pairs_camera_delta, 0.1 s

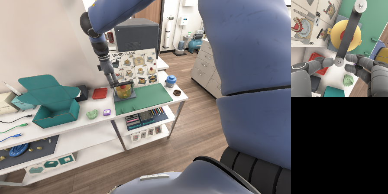R -237 -91 687, 1 71 70, 57 58 -59, 28, tips 0 -26 159, 15 25 160, -15 25 160. Camera 559, 0 -71 -71

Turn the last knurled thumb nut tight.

position x=+0 y=-1 z=-1 rotation rx=+0.0 ry=-17.8 rz=-16.9 grip=+1 thumb thumb_x=+0 thumb_y=+0 thumb_z=+0 index index_x=+0 index_y=+0 index_z=+0 middle middle_x=+0 middle_y=+0 middle_z=+0
